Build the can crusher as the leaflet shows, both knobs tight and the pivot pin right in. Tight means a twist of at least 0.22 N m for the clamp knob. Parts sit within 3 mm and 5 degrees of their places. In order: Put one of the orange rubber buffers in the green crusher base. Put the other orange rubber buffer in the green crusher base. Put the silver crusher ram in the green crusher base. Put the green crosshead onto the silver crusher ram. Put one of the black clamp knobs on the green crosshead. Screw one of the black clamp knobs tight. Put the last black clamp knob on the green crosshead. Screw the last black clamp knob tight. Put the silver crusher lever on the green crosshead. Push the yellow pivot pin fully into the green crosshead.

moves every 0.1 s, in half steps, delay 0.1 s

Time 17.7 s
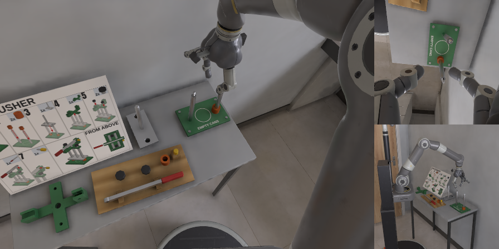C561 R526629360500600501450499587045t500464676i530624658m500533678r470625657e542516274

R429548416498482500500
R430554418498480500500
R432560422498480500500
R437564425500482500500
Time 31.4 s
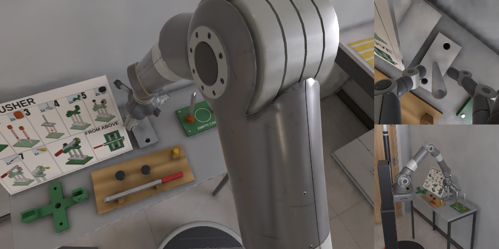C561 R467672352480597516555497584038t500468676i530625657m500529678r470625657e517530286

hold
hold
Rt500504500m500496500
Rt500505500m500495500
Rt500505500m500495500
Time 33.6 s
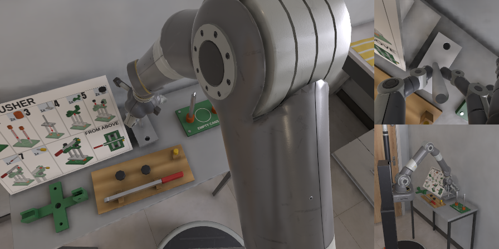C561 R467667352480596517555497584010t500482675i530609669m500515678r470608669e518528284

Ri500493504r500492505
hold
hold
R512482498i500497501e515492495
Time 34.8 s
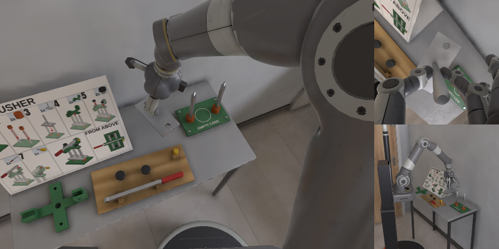C561 R485639350480597511528495596010t500482675i530595676m500515678r470598676e535514271

R554432509495446495500
R553438514495446497500
R553442514496446499500
R554444518496446501500
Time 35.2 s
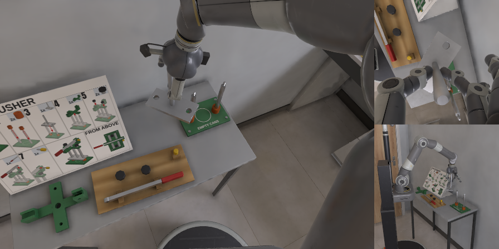C561 R497625352481598501488496599010t500482675i530595676m500515678r470598676e543513268

R557446523496446501500
R560448531496446503500
R565452538495448505500
R578464554495450505500
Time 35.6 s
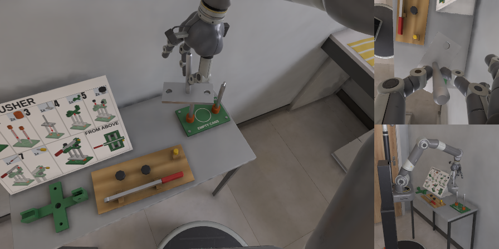C561 R509613356481598492449498586010t500482675i530595676m500515678r470598676e549515272

R584484565497452505500
R567522560497462505500
R544554544499472504500
R518556523498484502500
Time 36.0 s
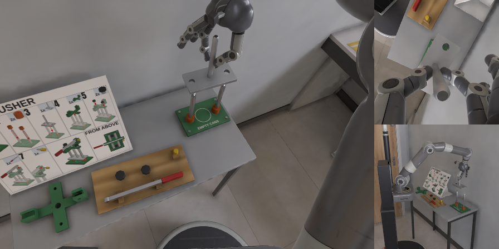C561 R526610369482597483423497564010t500482675i530595676m500515678r470598676e556525285

R503540508500494500500
R500518500
hold
R500498498
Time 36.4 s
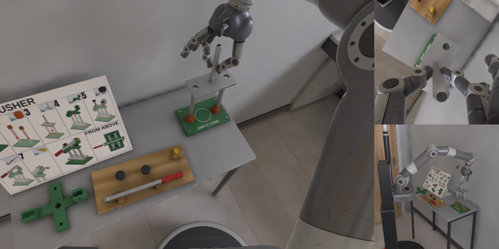C561 R528620372482596481418497558010t500482675i530595676m500515678r470598676e557530290

hold
hold
R500504498502500500500
R499514496504502501500
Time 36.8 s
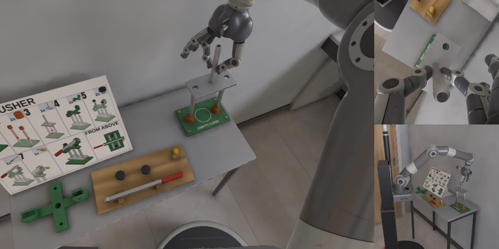C561 R528620372482597481418496558010t500482675i530595676m500515678r470598676e557530290

R499522496
R502526498
R502526500
R500522500
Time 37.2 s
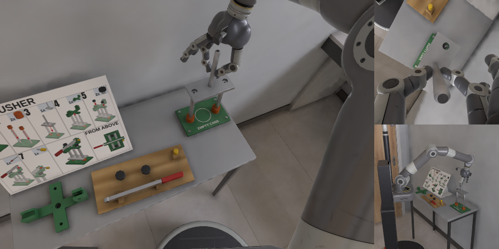C561 R528625371482597483419495558010t500482675i530595676m500515678r470598676e558530290

R500520498e511506502
R500524498502500500500
R502540500
R500558500
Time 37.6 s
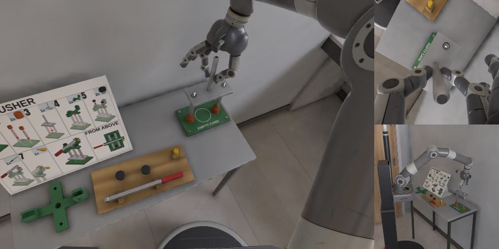C561 R528631371482597483419495558010t500482675i530595676m500515678r470598676e559532291

R500570500
R500572500
R500572500
R500570500
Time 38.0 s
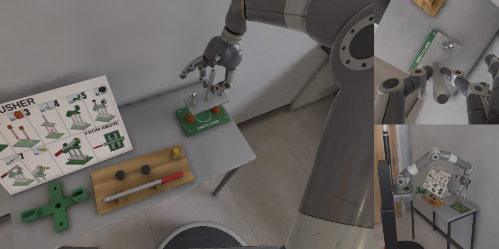C561 R528646371482597483419495558010t500482675i530595676m500515678r470598676e560537296

R502560500
R502544498
R500528498
R500518500
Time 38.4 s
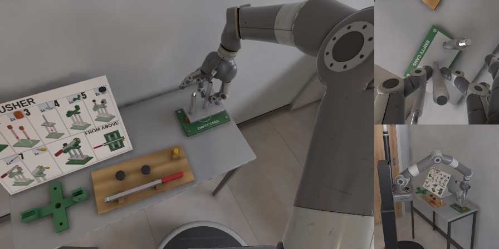C561 R528660371482597483419495558010t500482675i530595676m500515678r470598676e561543300

R500506500
R500500500
hold
hold
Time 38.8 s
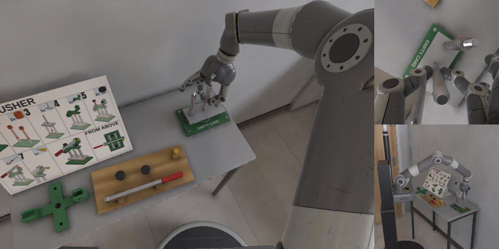C561 R528663371482597483419495558010t500482675i530595676m500516678r470598676e561544301

R500502500t500507498m500489496
Rt500501500m500499500
Rt500498500m500501500
Rt500497500m500502500
Rt500496500m500503500
Rt500492500i500509496m500509500r500508496
Rt500490500i500517491m500511500r500515491
Rt500493500i500517490m500508500r500514491
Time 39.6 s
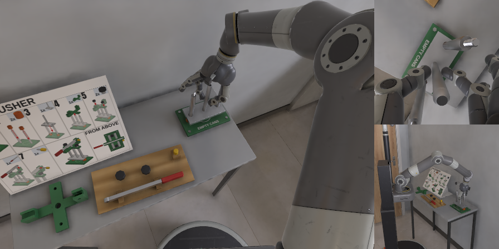C561 R528663371482597483419495558020t500477676i530597675m500520678r470600675e561544301

Rt500496500i500516489r500512492
Ri500514490r500512491
R500490500i500510492r500510491
R500472500i500506495r500507494
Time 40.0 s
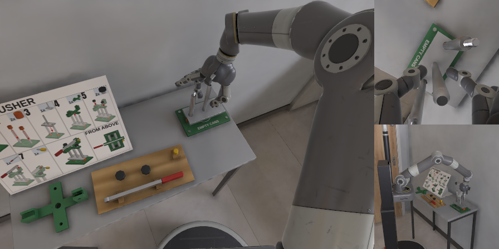C561 R528663371482597483419495558035t500470676i530618662m500528678r470617663e561544301

R500444498r500504496
R502414498r500505496
R502398500
R500394500
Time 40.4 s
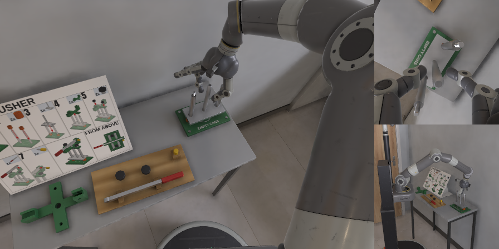C561 R528651371482597484419494558035t500470676i530624657m500528678r470622659e561538297

R500410500r500501499
R500438500
R500468500
R500488500
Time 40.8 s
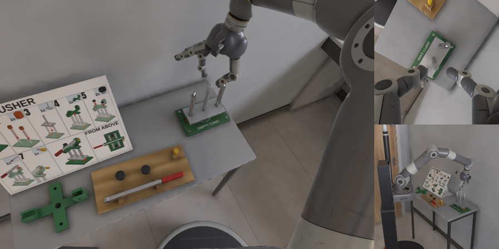C561 R528632371482597484419494558035t500470676i530624657m500528678r470625657e559531291

hold
R500500500
hold
Rt500496501m500503501
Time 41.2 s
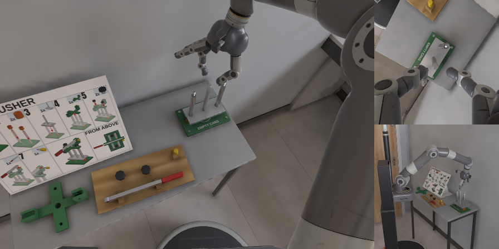C561 R528631371482597483419495558035t500470676i530624657m500528678r470625657e559531291

Rt500482505m500518504
Rt500460506m500540505
Rt500446500m500552500
Rt500453495m500543495
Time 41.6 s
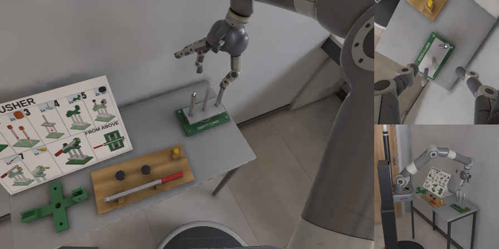C561 R528631371482597483419495558089t500444682i530624657m500557684r470625657e559531291

Rt500472493
hold
hold
Rt500498499
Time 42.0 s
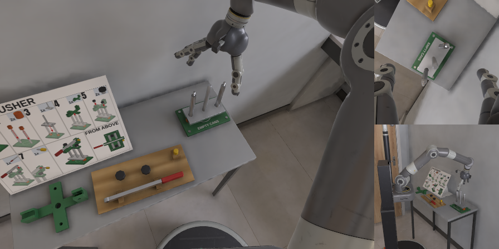C561 R528631371482597483419495558152t500409676i530624657m500589678r470625657e559531291

R493496495t500507500m500492500
R484492486500496500500t500512500m500488500
R463492472502492502500t500511500m500489500
R440500453504488501500t500509499m500490499
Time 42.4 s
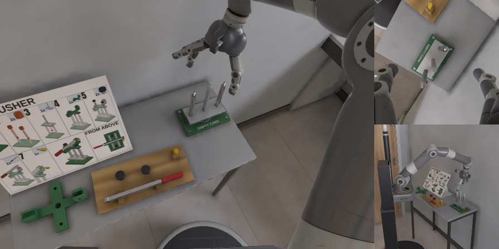C561 R526630369482597483418494557139t500417677i530624657m500580679r470625657e558530290

R421508440504484501500t500507499m500490499
R409514430506478501500t500506499m500489499
R405520426506472501500t500506500m500488500
R407524426506468501500t500507500m500487500e478482479
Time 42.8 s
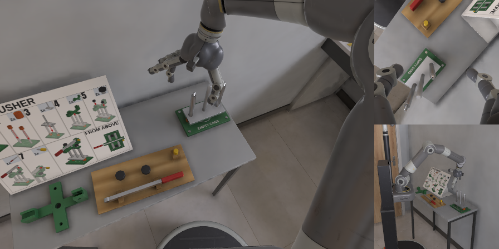C561 R508632355483597485411491544117t500426676i530624657m500567678r470625657e553523283

R405526426509464503500t500508500m500487500
R407526426509460503500t500509500m500488500
R404526424511456502500t500509500m500488496
R405530426511452502500t500509500m500488491
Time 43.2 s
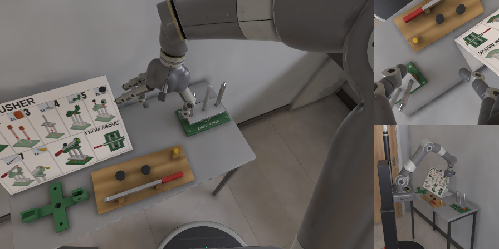C561 R487638339486598487402489516093t500434676i530624657m500551678r470625657e547520280

R405530426511448502500t500510500
R407530428511446502500t500510500m500496494
R407532426510444500500t500510500
R407532426510444500500t500510497
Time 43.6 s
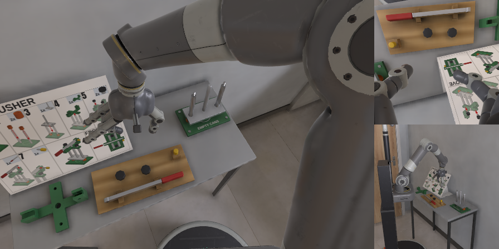C561 R466645323490599490404488474071t500445676i530624657m500540668r470625657e539520280

R407534428508446501500t500512490
R407534428508448501500t500504499i500499501m500495499r500499501
R407534428508450501500t500509502i500495504m500485496r500495504
R407534426506454499500t500502496i500500499m500501500r500499500
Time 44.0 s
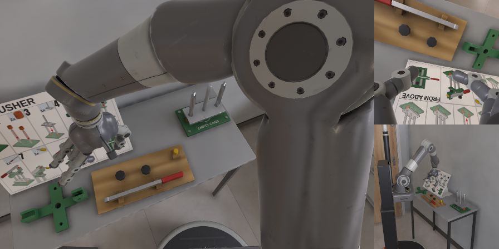C561 R445653307494600493423491437058t500455672i530624658m500537667r470624657e525524283

R407536428504460499500t500505497i500499500m500498500r500499500
R407540428504466499500t500509494i500495504m500492498r500495504
R409542430504470501500t500499496i500502499m500505501r500502498
R409542430504474501500r500503498
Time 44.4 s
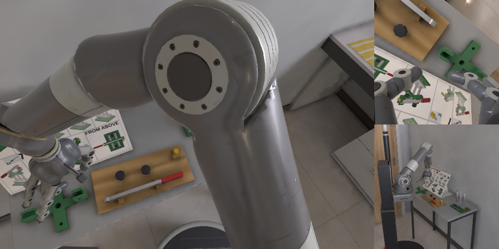C561 R425661290498600495445495417042t500464668i530620661m500529665r470620660e508532284

R416544435504478499500
R428546443502482500500
R451544461502488502500t500498500i500501499
R477536484500494502500
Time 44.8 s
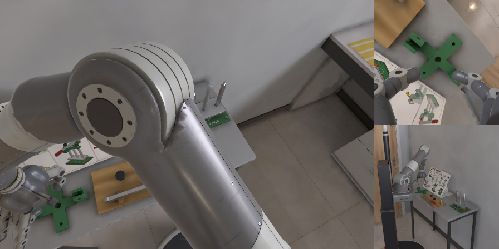C561 R407671277500600496459497409056t500460666i530624657m500539667r470624657e489543282

R495524497500498502500
hold
R500500500
R500498500
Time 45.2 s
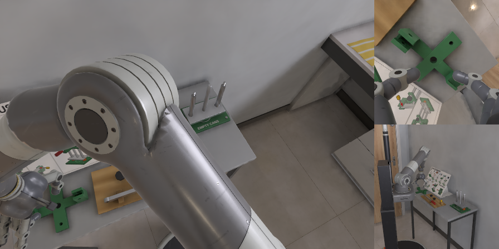C561 R406676276499600497461497408057t500459666i530625657m500539667r470624657e485547281

hold
R502510502
R503528504
R503548504
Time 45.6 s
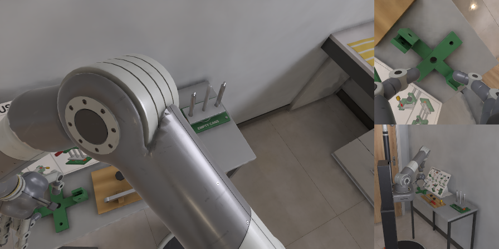C561 R406677276499600497461497408057t500459666i530625657m500539667r470624657e485548281

R500568502e482542515
R500568500
R500550500
R502526500
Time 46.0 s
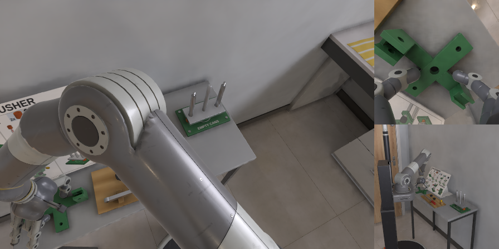C561 R406691276499600497460497408057t500459666i530625657m500539667r470624657e481556284

hold
hold
hold
Rt500501499m500492493
Rm500488493
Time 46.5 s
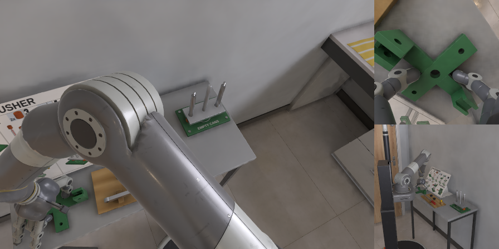C561 R406693276499600497460497408057t500458665i530625657m500539667r470624657e480558284

Rm500489494
R500502498t500502499i500499501m500502501
Rt500509498i500495504m500494499r500496504
Rt500516496i500493506m500486496r500493506
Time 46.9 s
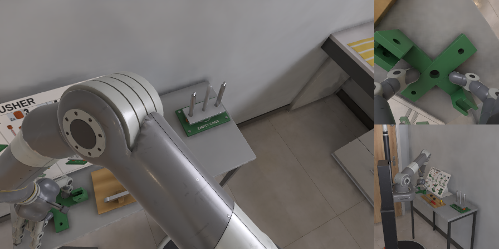C561 R406693276499600497460497408050t500458664i530625657m500532662r470624657e480558284

Rt500517495i500493506m500480492r500493506
Ri500492506r500492506
R500498500t500516493i500492506m500479489r500492506
R500492500i500492506r500492506
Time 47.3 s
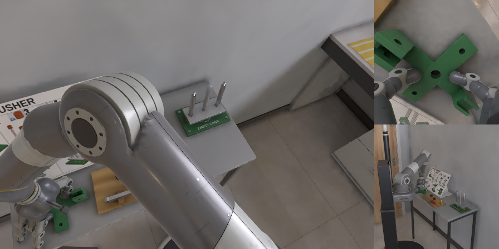C561 R406693276499600497461496408048t500461664i530615665m500533663r470615665e480558284

R500482500t500515494i500492505r500492505
R500470500i500492505m500478489r500493504
R502464500i500493504r500495503
R500462502i500493504r500494503
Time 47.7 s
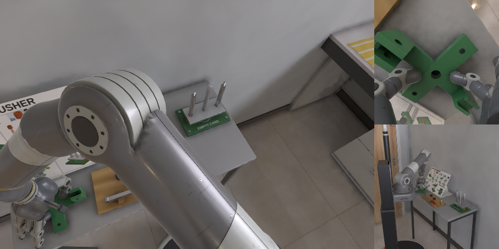C561 R406689276499600497461497408048t500462663i530605671m500533663r470605671e481556284

R500470502i500494503r500494503
hold
Ri500496502r500495502
hold
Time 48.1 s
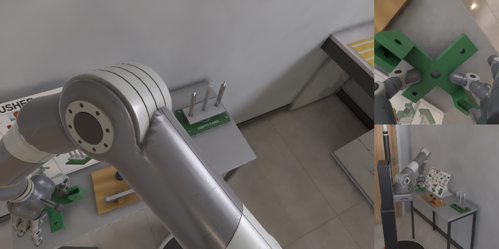C561 R406685276499600497461497408048t500461663i530599675m500533663r470600674e483553283

Ri500497501r500496502
R500486500500504500500
R502470502500510500500
R511446508500520500500
R525424518500532498500
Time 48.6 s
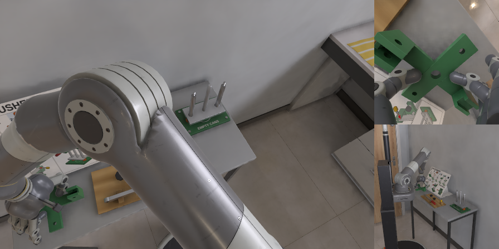C561 R406682276499600497457497410048t500461663i530595676m500533663r470595676e484551283

R541412530500544498500
R558414543500552498500
R567424550497558496500
R567436552497562496500
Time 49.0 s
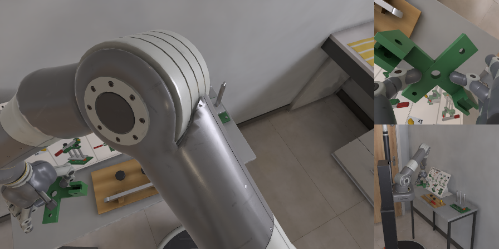C561 R414665283498600498431497427048t500461663i530595676m500533663r470595676e495537280

R565450550499562496500
R562458547499562496500
R558464543499562496500
R555468542499562496500
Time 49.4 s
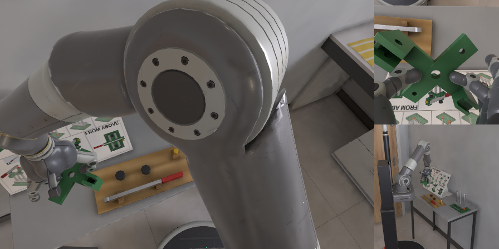C561 R429654293499600497405498467048t500461663i530595676m500533663r470595676e507526276

R551472540499560496500
R549476539501560496500t500514496i500499500m500477488
R549478537501562496500
R546478535500562498500
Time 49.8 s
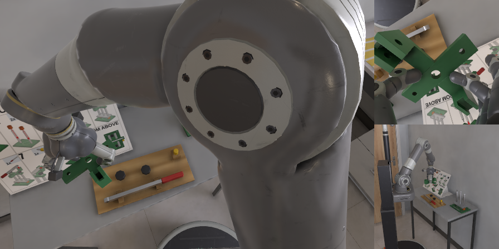C561 R440648303500600497401500515048t500461663i530595676m500533663r470595676e513520272

R546480533500562498500
R546482533499560496500
R544482533501560496500
R542482534502562498500
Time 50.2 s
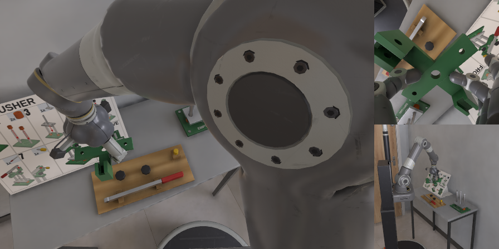C561 R450644310500600497420502559048t500461663i530594676m500533663r470595676e517517269

R542484532502562498500
R542484532500560498500
R541486530500560498500
R542486532502560498500
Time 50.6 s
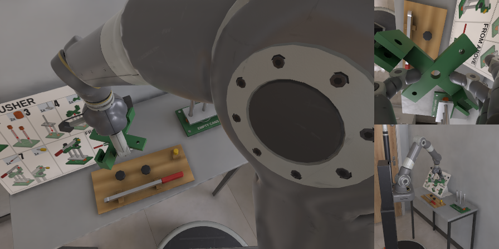C561 R460641317501600497456503590048t500461663i530594676m500533663r470595676e520515266

R542486532502560498500
R544486533502562498500
R544488533502562498500
R544488533502560498500
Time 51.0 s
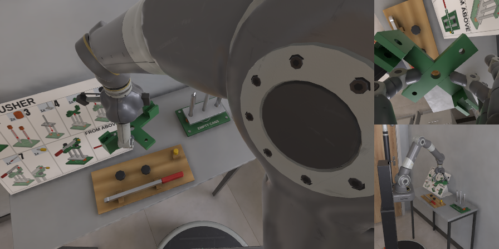C561 R469639325501600498503502600048t500461663i530594676m500533663r470595676e521513265

R546488533502560498500e513498504
R546488535502562498500e513500504
R549488537502562498500
R549488537502560498500
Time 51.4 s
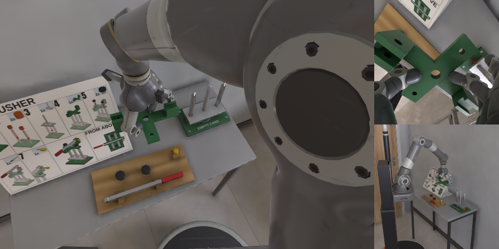C561 R479637332502600498549501587048t500461663i530594676m500533663r470595676e524513265

R551488540502560498500
R556488544502562498500
R560490545502562498500
R565490548504560499500
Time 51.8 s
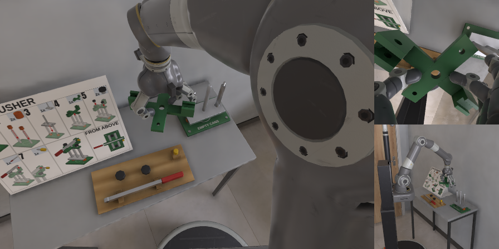C561 R491635341502600498584499554048t500461663i530594676m500533663r470595676e525514267

R569492551504560497500m500477487
R576492556504560497500
R583494563502560500500
R591496570502558500500
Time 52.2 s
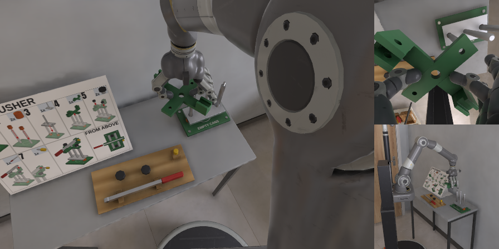C561 R506634353503600499600497510048t500461663i530594676m500533662r470595676e526516271

R590502568504552497500
R583510561504544497500
R560518545502530500500
R530524523502516500500
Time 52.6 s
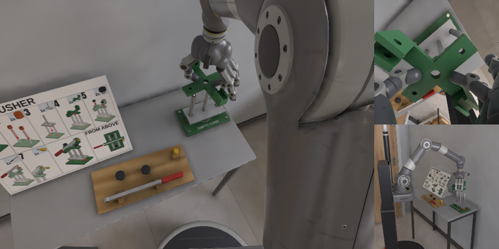C561 R525635368503600498595497469048t500461663i530594676m500533662r470595676e528522280

R509520507
R498508498
hold
hold
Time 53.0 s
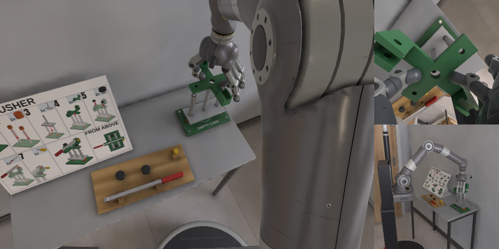C561 R529639371503600499592497462048t500461663i530594676m500533662r470595676e529525284

R500496500500500500500
hold
hold
R498502498500502500500
R493508497
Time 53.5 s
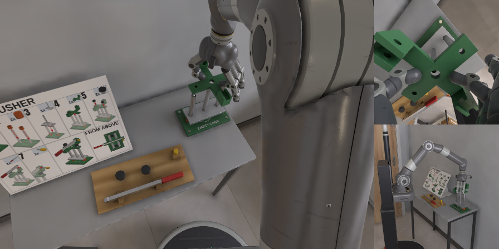C561 R529640371503600499592497462048t500461663i530594676m500533662r470595676e529525284

R495510497500502500500
R500510498
R502510500
R500510500
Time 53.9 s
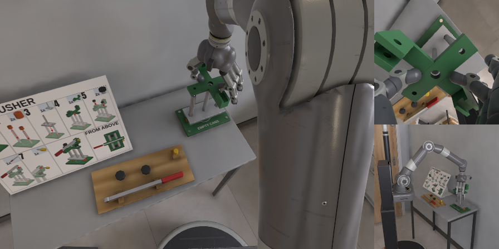C561 R528642371503600499592496461048t500461663i530594676m500533662r470595676e528525285

R498510500
R500510498
R500512498
R500512500
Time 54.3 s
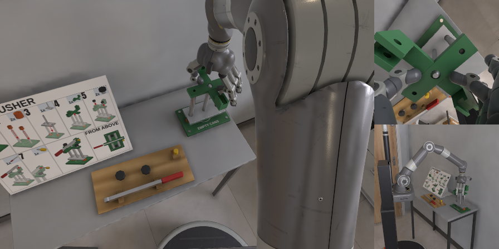C561 R528645371503600499592497461048t500461663i530594676m500533662r470595676e528527286

R500510500
R502508500
R500504498
hold
